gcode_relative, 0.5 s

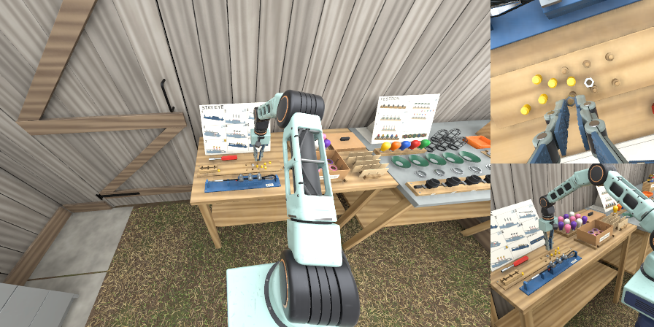R 663 -26 62, 2 0 -100, 5 100 0, 12. Base. Camera 0 126 725, 68 -8 -73, -12 -99 0

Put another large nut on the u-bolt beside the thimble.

G91 G1 X-85.4 Y16.3 Z40.3 A0.0 B0.2 C1.8 S0.0
